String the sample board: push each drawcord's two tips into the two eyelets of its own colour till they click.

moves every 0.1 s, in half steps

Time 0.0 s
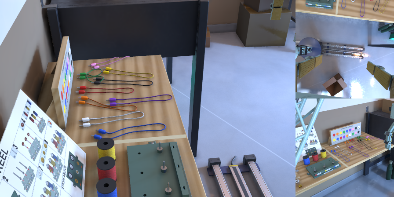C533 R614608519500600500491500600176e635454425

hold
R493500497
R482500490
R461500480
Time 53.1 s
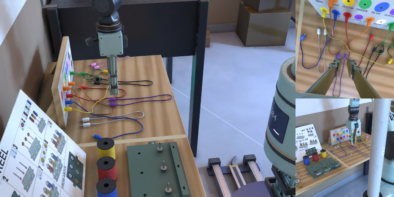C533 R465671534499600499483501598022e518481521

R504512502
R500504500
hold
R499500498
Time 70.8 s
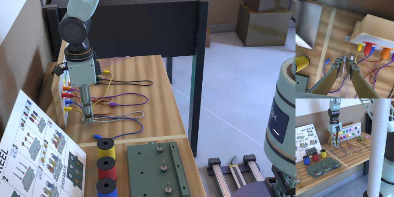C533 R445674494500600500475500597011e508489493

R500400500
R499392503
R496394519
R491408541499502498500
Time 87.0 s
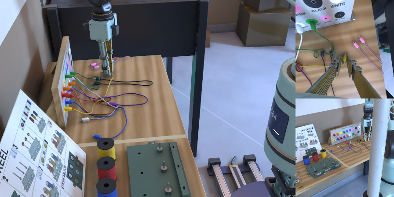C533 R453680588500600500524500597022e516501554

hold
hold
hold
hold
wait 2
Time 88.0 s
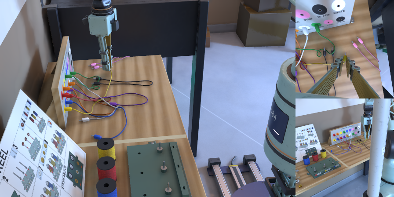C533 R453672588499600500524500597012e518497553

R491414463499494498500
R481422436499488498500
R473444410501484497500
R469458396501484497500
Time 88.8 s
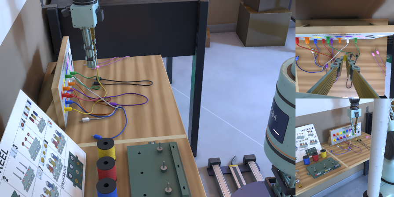C533 R442651551500600502503498600012e521481527

R470470394497482499500
R471472395497484499500
R473478406497484499500
R476490422497486499500
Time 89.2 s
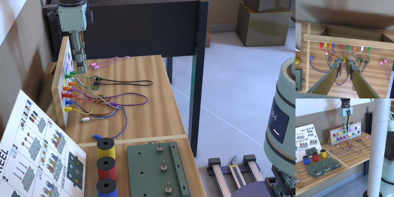C533 R437646530500600502491498600012e520478514

R481516448496492500500
R483536470
R484540489
R485530495
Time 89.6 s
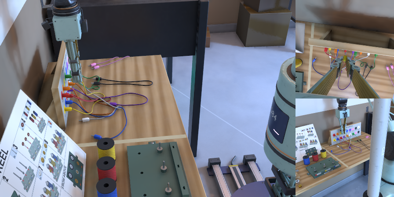C533 R433652524501600500489500599012e515483510

R482516497
R479506497
R480500499
R484500498
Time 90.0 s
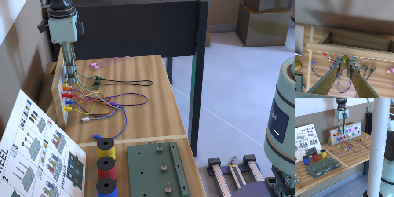C533 R429653524501600500488500599012e513486510

R490500499
hold
hold
hold
R492500498
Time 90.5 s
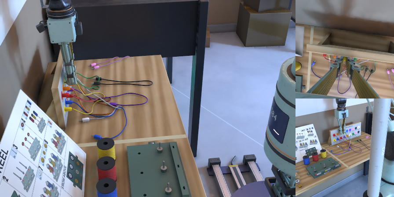C533 R429653524500600500488500599012e512486510

R484500498
R482500497
R482500497
R487500499
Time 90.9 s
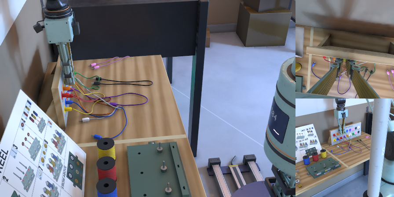C533 R427653523502600500489500599012e511488510

hold
hold
hold
R493500500
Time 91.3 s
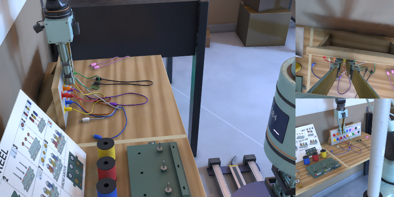C533 R427653523501600500488500599012e511488510

R497500499501500502510
R497500499501500502507
hold
hold
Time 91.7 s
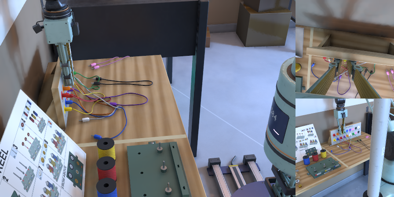C533 R426653523501600501488499599020e511488509

R503498501
R508490502
R514478503
R519458511
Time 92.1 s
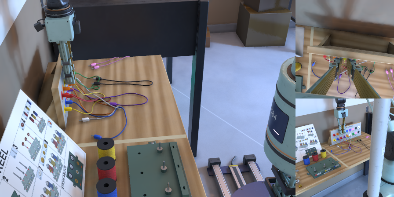C533 R428651524500600501488499599020e513485510

R526448526500500500503
R536474556500504500500
R544512583499508498500
R547540598499510498500
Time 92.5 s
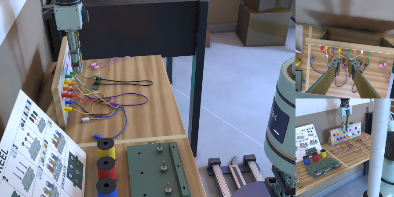C533 R435646534499600501491499600023e519480515

R548542600499512498500
R547540596500510500500
R547542596502510499500
R550540596502510499500
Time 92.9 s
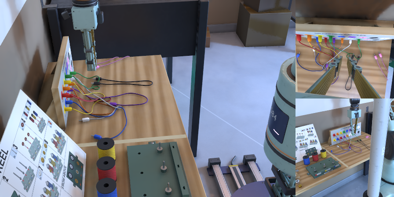C533 R444655554500600499499501600023e520483530

R546542594502510499500
R542550585502508499500
R533558567504506500500
R520556539504504500500
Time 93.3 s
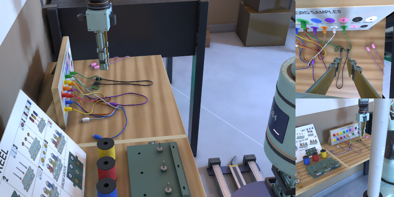C533 R453665572500600499505501600023e520488543

R509548513
R501532502
R499516498
R499504498
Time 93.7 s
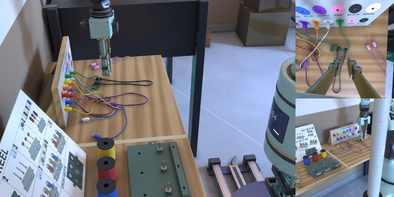C533 R454672574500600500505500600023e518493545

hold
hold
hold
R500508500
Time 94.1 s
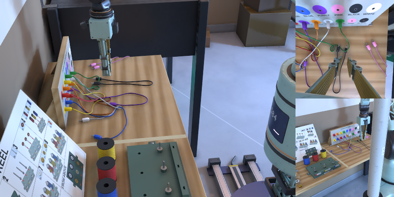C533 R454672574500600500505500600023e517492544

R500518500
R498534501
R496540500
R482530502
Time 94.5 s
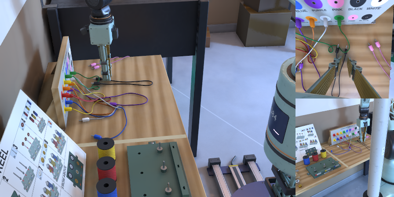C533 R453679574500600500505500600023e515497546

R469514501
R468502502
R472500501
R479500501
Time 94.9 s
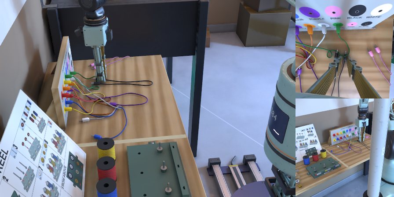C533 R447680574501600500505500600023e512501545

R487500501
R496500500
hold
R499500498500500500477
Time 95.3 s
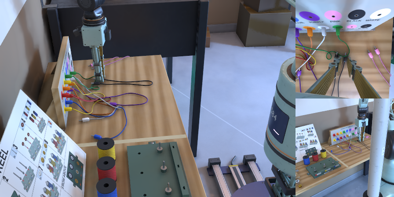C533 R446680574500600500505500600023e511501545

hold
hold
hold
hold
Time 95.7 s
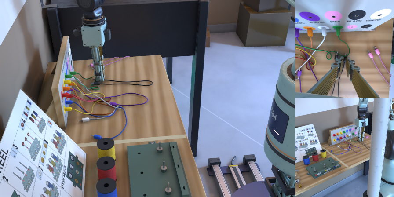C533 R446680574500600500505500600011e511501545

hold
hold
hold
hold
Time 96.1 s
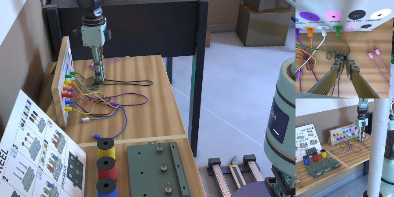C533 R446680574500600500505500600011e511501545

R512500500
R526494500
R534476502
R526458507
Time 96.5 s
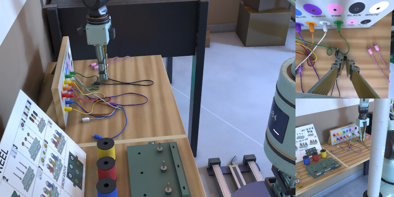C533 R450678574500600501505499600011e513498545

R483452525499492498500
R435460547499484498500
R410472556498482497500
R413478553500484500500
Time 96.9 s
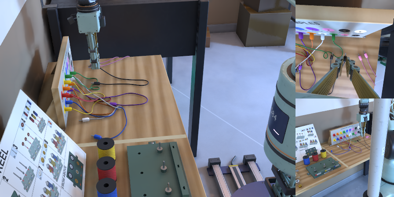C533 R439669583502600499495501600011e514499548

R422486545502486503500
R437492536502488503500
R452500521
R465506508
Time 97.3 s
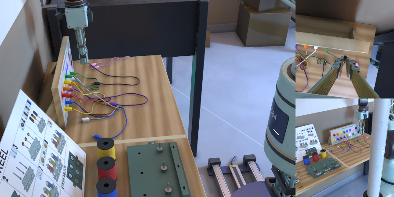C533 R428667590502600499489501599011e509508551

R471506499
R475502497
R479500497
R483500499501498502500
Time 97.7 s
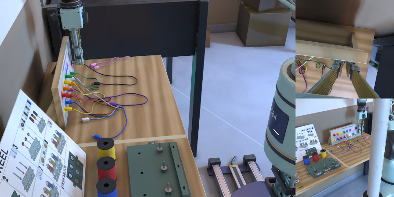C533 R422668589501600500489500599011e507511550

R490500499
hold
hold
hold
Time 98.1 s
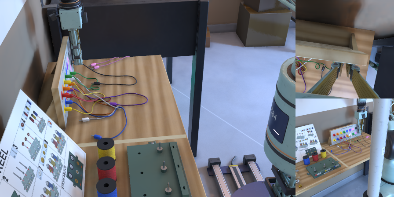C533 R421668589500600500488500599011e506512550

R493500500
R487500499
R483500499
R484500498
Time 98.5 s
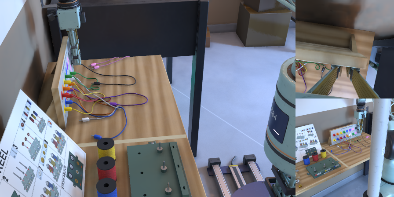C533 R419668589501600500488500599011e505513549

R487500499
hold
hold
hold
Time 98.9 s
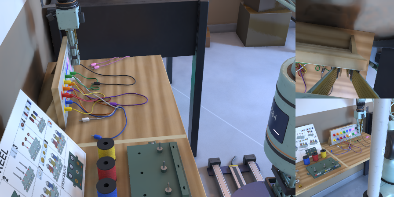C533 R418668589501600500488500599011e505514549

hold
R493500500
R490500499
R487500499
R486500500
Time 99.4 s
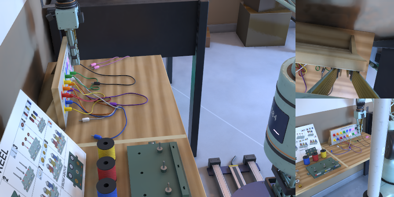C533 R418668589502600500488500599011e504515549

hold
R486500500
hold
hold
R493500500
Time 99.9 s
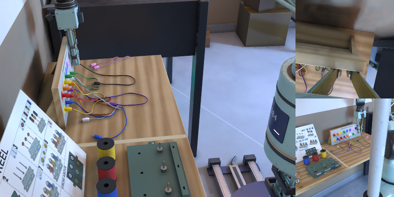C533 R418668589502600500488500599011e504515549

R497500499500500504510
R498500501500500504508
R497500499
hold
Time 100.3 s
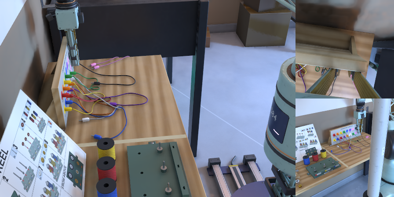C533 R418668589500600501488499599020e505514549

R503500501
R508492502
R518482503500500500503
R537476510
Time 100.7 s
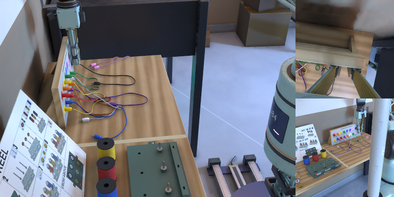C533 R419666589500600501488499599019e506511549

R554478518500498500500
R553488523499484498500
R540496525499470498500
R532502527499462498500
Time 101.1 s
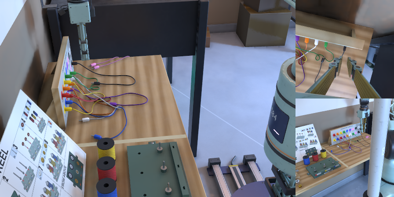C533 R429663593499600501477499597022e512504552

R534500531499462498500
R531500530499462498500
R530506528501464497500
R529516527501470497500
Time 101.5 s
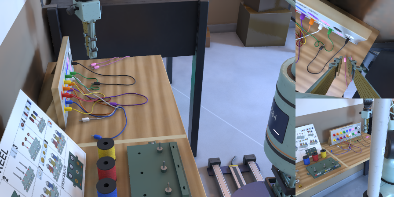C533 R435664599499600500454500589022e515503556

R525524524502478499500
R515534516500488500500
R507538507
R503530501
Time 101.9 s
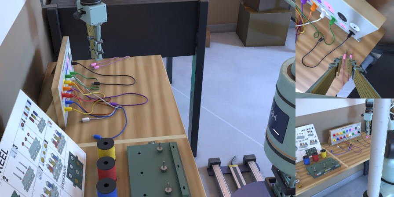C533 R440670603500600500442500581022e515506560

R500516500
R500504500
hold
hold
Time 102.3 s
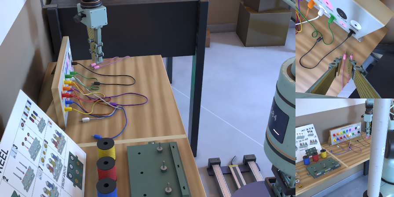C533 R440673603500600500442500582022e514507560

hold
R500510500500502500500
R501522497
R501532497500502500500
